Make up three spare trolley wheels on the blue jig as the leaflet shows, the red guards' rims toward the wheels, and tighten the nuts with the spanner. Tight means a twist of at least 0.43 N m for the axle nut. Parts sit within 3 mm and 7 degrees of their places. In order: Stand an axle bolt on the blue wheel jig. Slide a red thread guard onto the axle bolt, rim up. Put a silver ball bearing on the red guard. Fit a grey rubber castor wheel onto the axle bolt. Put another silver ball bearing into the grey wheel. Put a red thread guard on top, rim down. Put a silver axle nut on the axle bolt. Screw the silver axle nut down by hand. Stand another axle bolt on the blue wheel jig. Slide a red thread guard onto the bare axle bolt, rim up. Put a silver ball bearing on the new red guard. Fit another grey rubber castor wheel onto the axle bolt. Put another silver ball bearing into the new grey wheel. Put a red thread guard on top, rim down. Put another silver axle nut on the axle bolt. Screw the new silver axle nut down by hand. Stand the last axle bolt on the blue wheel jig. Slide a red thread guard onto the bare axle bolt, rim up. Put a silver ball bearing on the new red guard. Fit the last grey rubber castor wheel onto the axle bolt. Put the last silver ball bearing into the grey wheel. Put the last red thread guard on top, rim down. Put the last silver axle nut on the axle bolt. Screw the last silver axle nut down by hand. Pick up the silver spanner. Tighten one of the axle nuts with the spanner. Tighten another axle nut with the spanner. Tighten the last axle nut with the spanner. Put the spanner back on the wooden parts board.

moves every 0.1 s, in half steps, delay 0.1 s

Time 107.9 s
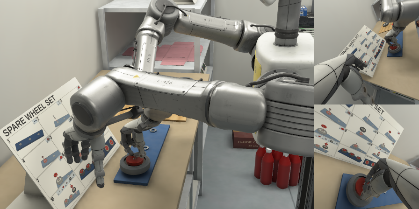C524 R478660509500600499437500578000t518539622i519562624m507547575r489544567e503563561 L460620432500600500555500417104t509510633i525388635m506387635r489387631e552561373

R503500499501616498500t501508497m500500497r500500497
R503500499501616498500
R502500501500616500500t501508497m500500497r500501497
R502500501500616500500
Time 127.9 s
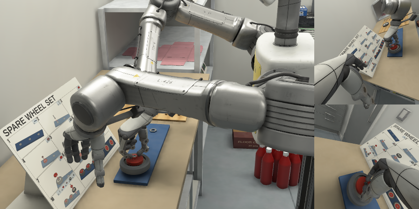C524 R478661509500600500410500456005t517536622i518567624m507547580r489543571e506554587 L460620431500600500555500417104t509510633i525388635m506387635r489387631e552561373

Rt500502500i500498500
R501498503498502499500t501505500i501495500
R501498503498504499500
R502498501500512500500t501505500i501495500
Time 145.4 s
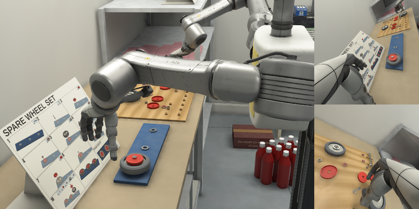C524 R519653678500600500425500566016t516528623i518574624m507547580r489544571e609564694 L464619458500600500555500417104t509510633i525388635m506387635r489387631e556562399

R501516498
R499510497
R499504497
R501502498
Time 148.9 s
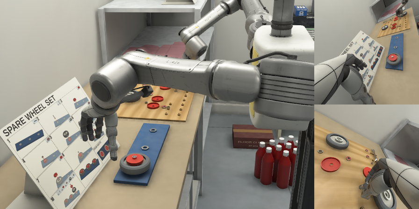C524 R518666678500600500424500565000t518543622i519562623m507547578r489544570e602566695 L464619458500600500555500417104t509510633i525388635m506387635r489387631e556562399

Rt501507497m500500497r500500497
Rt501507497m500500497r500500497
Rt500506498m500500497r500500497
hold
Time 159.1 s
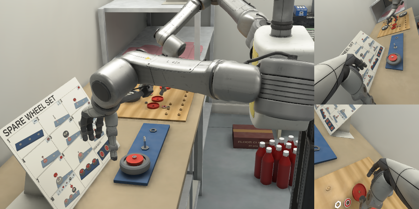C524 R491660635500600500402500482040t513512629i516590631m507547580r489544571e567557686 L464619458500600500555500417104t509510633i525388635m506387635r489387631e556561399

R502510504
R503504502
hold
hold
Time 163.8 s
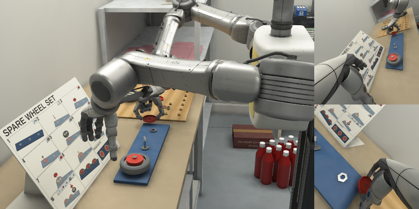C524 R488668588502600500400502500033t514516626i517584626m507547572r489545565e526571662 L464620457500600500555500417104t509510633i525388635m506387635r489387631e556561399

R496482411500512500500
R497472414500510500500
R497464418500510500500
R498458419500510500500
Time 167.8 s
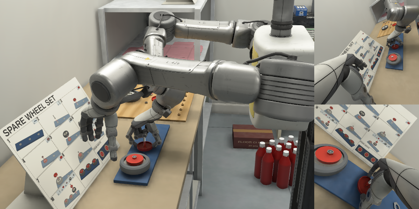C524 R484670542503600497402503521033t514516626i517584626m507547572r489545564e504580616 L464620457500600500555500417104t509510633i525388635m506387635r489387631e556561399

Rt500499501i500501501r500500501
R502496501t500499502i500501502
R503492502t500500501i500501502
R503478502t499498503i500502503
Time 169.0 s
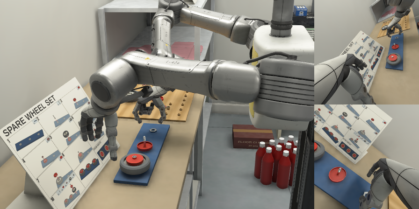C524 R490658571501600497401502514040t513512629i517590630m507547580r489544571e517567647 L464620458500600501555500417104t509510633i525388635m506387635r489387631e556561399

R525500619502492501500
R525500619503492502500
R526500617503490502500
R526498617502490501500
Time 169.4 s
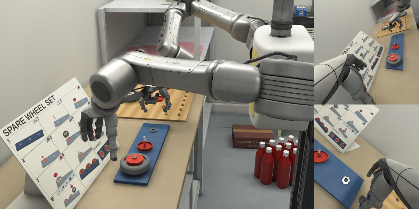C524 R495658595500600499400500508040t513512629i517590630m507547580r489544571e535564669 L464620458500600501555500417104t509510633i525388635m506387635r489387631e556561399

R526498617501490503500e620486591
R525500619501490503500
R526502615502492501500
R521508603502494501500
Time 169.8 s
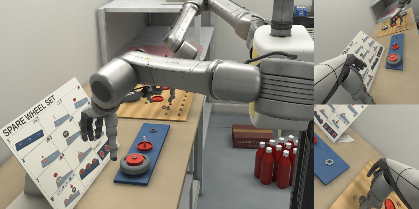C524 R501658619498600500400498501040t513512629i517590630m507547580r489544571e561562686 L465619458500600501555500417104t509510633i525388635m506387635r489387631e556561399

R517516586
R513520555
R507520528
R502514508
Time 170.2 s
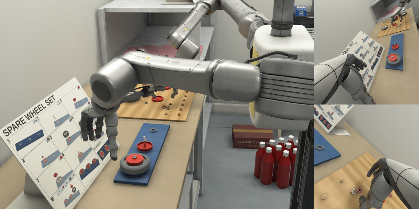C524 R503662632498600500400498499040t513512629i517590630m507547580r489544571e573564691 L465619458500600500555500417104t509510633i525388635m506387635r489387631e556561399

hold
hold
R503500499
hold
hold
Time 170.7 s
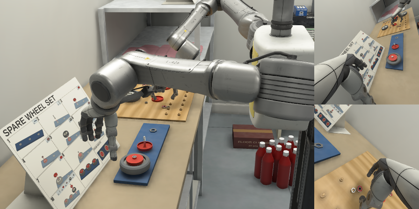C524 R503663632498600500400498499040t513512629i517590630m507547580r489544571e573565691 L464619458500600500555500417104t509510633i525388635m506387635r489387631e556561399

R502498501
hold
R502500501t500501498i499498498
R502510501t501504495i500494495
R502524501t502507493i500492494
R502540501t502509495i501491496e473520495
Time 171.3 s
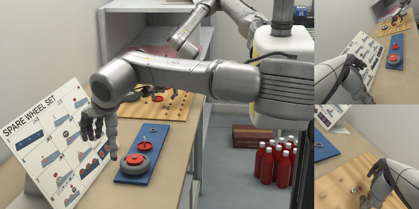C524 R503664632498600500400498499034t514515626i516585626m507547580r489544571e571566691 L465619458500600500555500417104t509510633i525388635m506387635r489387631e556561399

R502550501t502509498i501496499e471524498
R502540501t501507500i500497500e476524497
R503526499t500501502
R503512499t498495503i500495499m500500499r500500499
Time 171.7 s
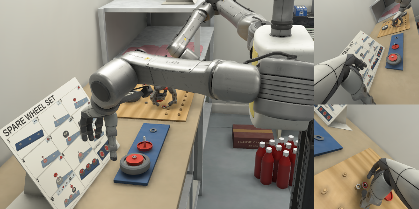C524 R503673632498600500400498499021t515525623i517578624m507547580r489544571e567570691 L464620458500600500555500417104t509510633i525388635m506387635r489387631e556562399

Rt499494499i500498500m500500501r500500501
Rt499497499i500498500m500500501r500500501
Rt500502499
Rt500503500i500498500
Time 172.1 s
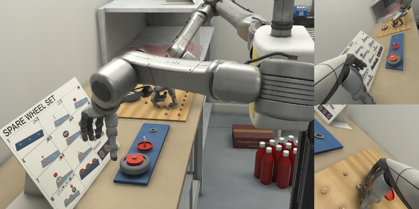C524 R503674632498600500400498499023t515522622i517575624m507547580r489544572e567570691 L464620458500600500555500417104t509510633i525388635m506387635r489387631e556562399

Rt501505500i501496499m500500497r500500497
Rt500504500i501496499
Rt500504499i500496499m500500496r500500497
R502500501t500504500i500497500m500500497r500500497
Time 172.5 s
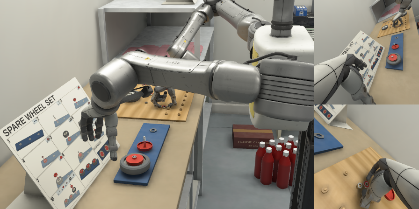C524 R503674632498600500400498499016t516527622i518571623m507547578r489544569e567571691 L464619458500600500555500417104t509510633i525388635m506387635r489387631e556562399

Rt500503500i500497500m500500497r500500497
Rt500503500m500500497r500500497
Rt500503500i500497500m500500497r500501498
Rt500503500m500501498r500501498
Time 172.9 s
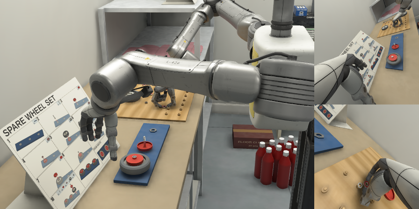C524 R503674632498600500400498499011t516531622i518568623m507547573r489544565e567571691 L464619458500600500555500417104t509510633i525388635m506387635r489387631e556562399

Rt500503500i500497500r500501499
hold
Rt500503499i500497499
hold
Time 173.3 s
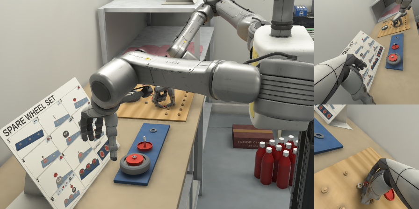C524 R503674632498600500400498499008t517532622i518566623m507548572r489545564e567571691 L464619458500600500555500417104t509510633i525388635m506387635r489387631e556562399

hold
Rt500503500
Rt500503500
R503500499t500503500
R501500498i501497499
hold
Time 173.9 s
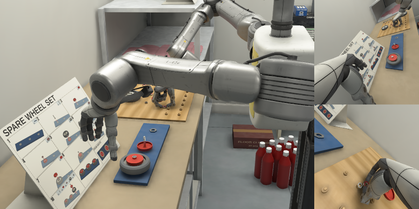C524 R503674632498600500400498499007t517533622i518566623m507548572r489545564e567571691 L464619458500600500555500417104t509510633i525388635m506387635r489387631e556562399

hold
R502490501
R503480499
R501466491t500503499
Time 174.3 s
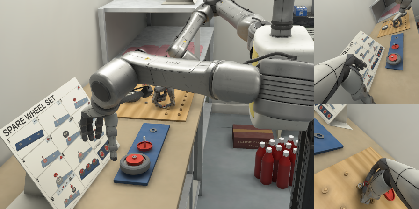C524 R503673632498600500400498499006t517534622i519565623m507548572r489545564e567570691 L464620458500600500555500417104t509510633i525388635m506387635r489387631e556562399

R499458478t500503499i500497500
R493464458500502500500t500502499i500498500
R490480440497504501500m500500501r500500501
R486492428497504501500
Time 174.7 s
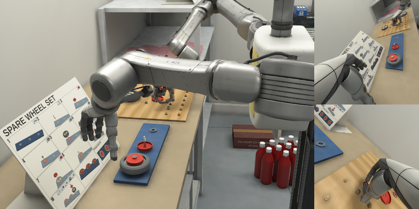C524 R502666626498600500400498500006t517534622i519565623m507548572r489545564e563567688 L465619458500600500555500417104t509510633i525388635m506387635r489387631e556562399

R487498426497504501500e420510462
R490500425497504501500e419510457
R490498425496504502500e422514454
R489498427496504502500t500503500i500497499
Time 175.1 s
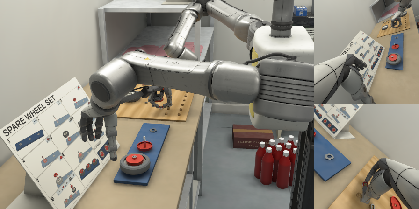C524 R499666610498600498400498503006t517534622i519565623m507548573r489545565e547570680 L464620458500600500555500417104t509510633i525388635m506387635r489387631e556562399

R489498427496506502500
R489500427496506502500m500500499r500500499
R489500427496504502500t500504499i500496499
R489498427497504501500i501496499
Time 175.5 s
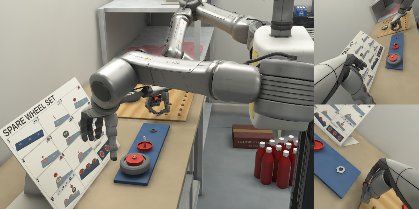C524 R496666595496600495400497507006t517534622i519565623m507548572r489545564e532574670 L464620457500600500555500417104t509510633i525388635m506387635r489387631e556562399

R489498427497504501500e439516434
R489496427496506502500e443514432
R488494429496506502500e449514433
R488488429496504502500e455508432
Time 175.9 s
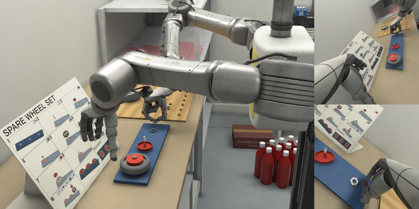C524 R492665580495600493401496511005t517534622i519564624m507548572r489545564e521577656 L464620457500600500555500417104t509510633i525388635m506387635r489387631e556562399

R488482429496504502500
R488474432496504502500
R491468435496506502500
R491468435496506502500
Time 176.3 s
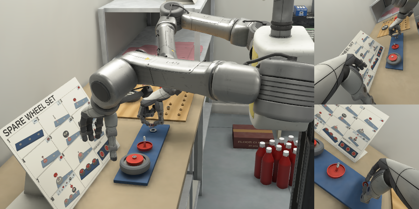C524 R489662565494599492401495514005t517534622i519564624m507548572r489545564e513576643 L464620457500600500555500417104t509510633i525388635m506387635r489387631e556562399

R490472433497504501500
R488480432497504501500
R489486434496504502500
R491492443496504502500
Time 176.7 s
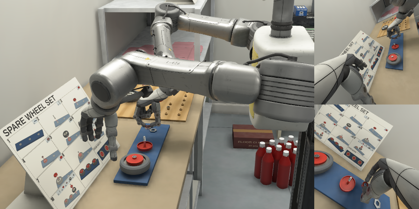C524 R487657551493599490402495518005t517534622i519564624m507548572r489545564e508576630 L464620457500600500555500417104t509510633i525388635m506387635r489387631e556562399

R495498455497504501500
R497500470497502501500
R499498483t500503499
Rm500500501r500500501
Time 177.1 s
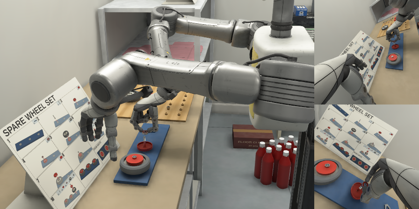C524 R485657542493599489402495520005t517534622i519564624m507548572r489545564e506577624 L464620457500600500555500417104t509510633i525388635m506387635r489387631e556562399

R501498498
hold
hold
hold
R502502504496500502500
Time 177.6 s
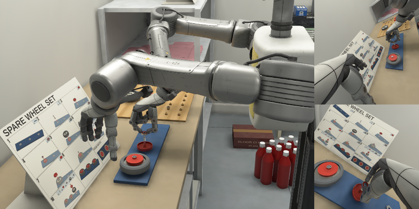C524 R485656542493599488402495520005t517534622i519564624m507548573r489545565e506577623 L464620457500600500555500417104t509510633i525388635m506387635r489387631e556562399

R504506505493500503500
R503512507494500501500
R501514506
R501518503
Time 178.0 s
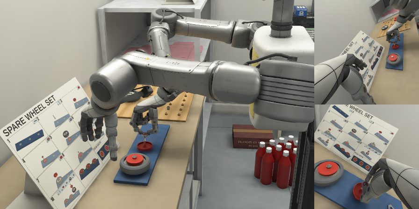C524 R485659542492599485402495520005t517534622i519564624m507548573r489545565e506579625 L464619458500600500555500417104t509510633i525388635m506387635r489387631e556562399

R502522501
R502534501
R502542501
R502536501499500502500
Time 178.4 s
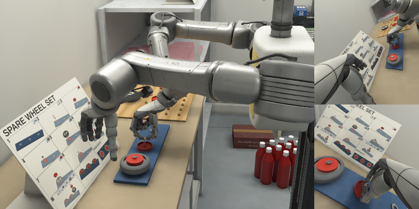C524 R484666542492599485402495521005t517534622i519564624m507548573r489545565e505584624 L464620457500600500555500417104t509510633i525388635m506387635r489387631e556562399

R504524500
R503510502
hold
R502498501
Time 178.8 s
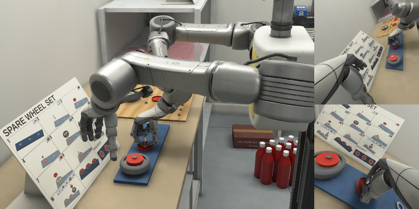C524 R484669542491598485402494521005t517534622i519564624m507548573r489545565e505586624 L464620457500600500555500417104t509510633i525388635m506387635r489387631e556562399

hold
Rt501502500i500497499
R502498501498502499500t500501500i500499500
Rt500499500i500501500
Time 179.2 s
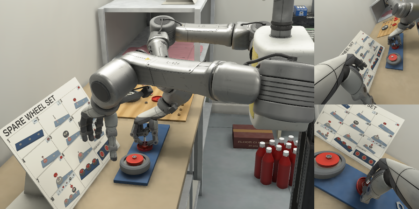C524 R484669542491598485402495521006t517534623i519564624m507548573r489545565e505587624 L464620457500600500555500417104t509510633i525388635m506387635r489387631e556562399

R503498502500502500500
Rt500498500i500502500
R502496501t499496500i499505500m500500503r500499503
R502492501t499493500i499508500m500499505r500499504
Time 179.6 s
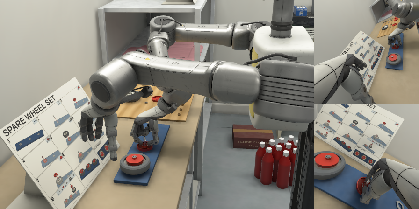C524 R485669542491598485403495522009t517532623i519567624m507548574r489545566e505587624 L464620457500600500555500417104t509510633i525388635m506387635r489387631e556562399

R502480501t499491500i499510500m500499505r500499505
R502466508t499491500i499510500m500500504
R497446531t499495500r500500502
R492436559
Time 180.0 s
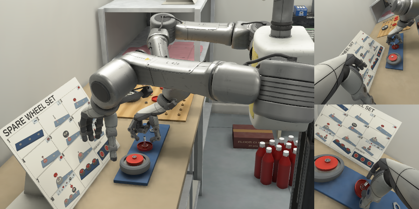C524 R484663544491598485403495522025t515522623i517579624m507547579r489544571e506582627 L464620457500600501555500417104t509510633i525388635m506387635r489387631e556562399

R486444583
R483462600501500498500
R482478609504502498500
R481486611504506498500
